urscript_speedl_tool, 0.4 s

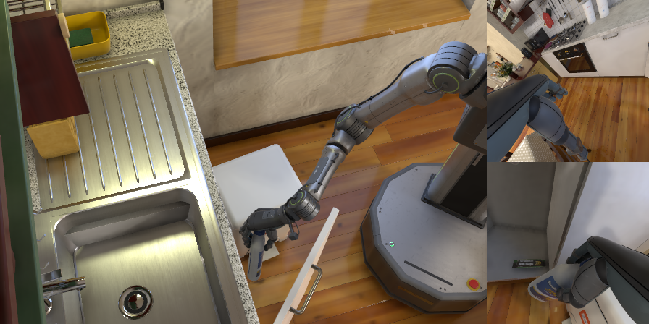R 106 1763 717, -11 96 -27, -97 -5 23, 39, tips 18 22 148, 24 79 149, 4 80 148, -14 77 145, -33 98 130. L 1001 1047 311, 0 100 0, 48 0 88, 114, tips 18 13 147, 25 -124 148, 5 -124 149, -15 -125 145, -33 -123 122. Camera 2241, 3 86 51, 100 -4 0

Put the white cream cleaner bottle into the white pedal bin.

speedl(in_tool([-0.109, -0.069, 0.191, -0.05, 0.13, 0.16]), a=5) # right
rq_move(200) # right
set_thumb([0.000, 0.000, 0.000]) # right
set_index([0.000, 0.000, 0.000]) # right
set_middle([0.000, 0.000, 0.000]) # right
set_ring([0.000, 0.000, 0.000]) # right
set_little([0.000, 0.000, 0.000]) # right
speedl(in_tool([-0.001, 0.000, 0.000, 0.00, 0.00, 0.00]), a=5) # left
rq_move(0) # left
set_thumb([0.000, 0.000, 0.000]) # left
set_index([0.000, 0.000, 0.000]) # left
set_middle([0.000, 0.000, 0.000]) # left
set_ring([0.000, 0.000, 0.000]) # left
set_little([0.000, 0.000, 0.000]) # left
